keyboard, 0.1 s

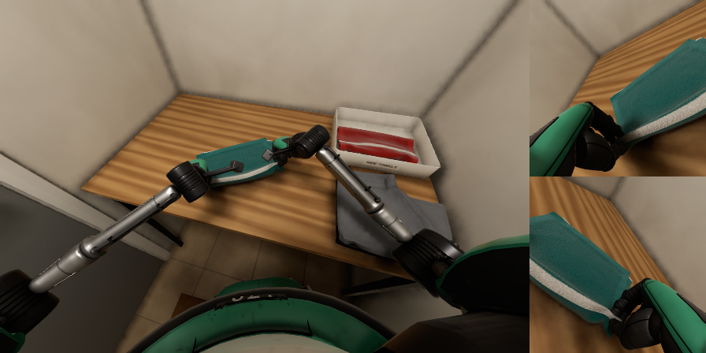R 49 467 406, -3 100 4, -37 -5 93, 0, tips 17 44 122, 21 60 125, 4 59 124, -12 54 121, -28 56 109. L -185 461 317, -5 99 10, 38 11 -92, 0, tips 17 -45 122, 20 -60 127, 4 -55 125, -13 -50 121, -28 -52 109. Base. Head -7 49. Camera 529, -1 80 60, 100 1 0

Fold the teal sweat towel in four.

R> a2 r11 w5 i1 x1 L> a2 r10 w4
